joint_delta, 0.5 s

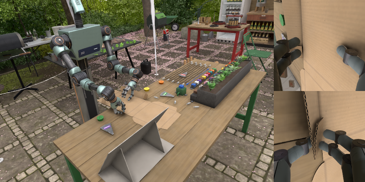R joints 34 1 57 27 -92 -88, 591 -141 36, -1 44 -90, 2 90 44, 8, tips 0 -15 145, 12 15 145, -12 5 146. L joints 14 -7 79 42 -89 -86, 498 13 45, 3 -75 -66, -2 66 -75, 63, tips 0 39 145, 12 -41 147, -12 -41 146. Torso joints 748. Base. Camera 1465 -907 832, -59 65 -48, 76 64 -8

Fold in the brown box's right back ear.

R497510503527498501499t500500500i500500500m500501500 L500502481505511489524t500524499i500500500m500500500 B500500500
